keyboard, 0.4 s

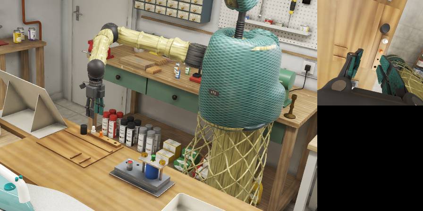R -238 860 1857, 0 100 0, 61 0 79, 48. Camera 1042, 4 39 92, 100 -9 0

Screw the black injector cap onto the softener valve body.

> a49 f29 w69 q3
